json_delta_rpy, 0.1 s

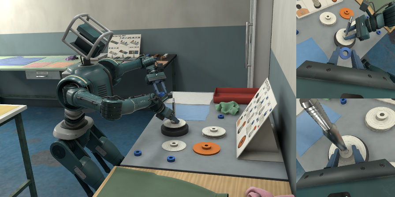R 500 5 68, 46 54 -71, 76 -65 0, 39. L 411 113 186, 45 -54 -71, -77 -64 0, 35. Base. Camera 823 -1546 712, -27 91 -31, 96 27 -6

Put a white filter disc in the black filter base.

{"right": {"position": {"x": 0.0, "y": 0.0, "z": -3.9}, "grip": 0.32}, "left": {"grip": 0.28}}
